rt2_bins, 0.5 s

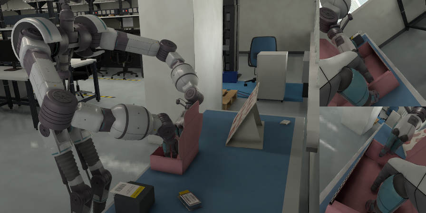R 605 -24 25, 1 -5 -100, 2 100 -5, 12, tips 21 35 154, 23 82 155, 9 54 93. L 586 148 54, -1 -8 -100, 6 100 -8, 3, tips 22 -42 152, 25 -75 155, 9 -55 80. Base. Camera 1150 -1190 714, -43 85 -30, 90 44 -6

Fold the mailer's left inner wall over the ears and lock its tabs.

0 128 128 128 128 128 128 233 128 128 128 128 128 128 128 128 128 128 128 130 110 129 128 254 127 133 131 127 123 131 128 127 127 128 128 128
